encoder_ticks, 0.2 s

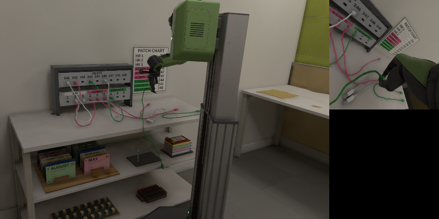R joints -44 53 139 -113 112, 172 -415 955, -17 -15 -97, 12 -98 13, 2, tips 15 35 124, 16 59 125, 7 45 63, -10 43 55. Torso joints 819. Base. Camera 285 1244 1352, -11 -95 -30, -99 9 7
1545,2646,3633,759,3326,2,15,35,124,16,59,125,7,45,63,-10,43,55,819,0,0,2048

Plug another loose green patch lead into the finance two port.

1552,2642,3633,754,3320,0,20,69,107,23,25,107,7,45,62,-10,43,56,819,0,0,2048
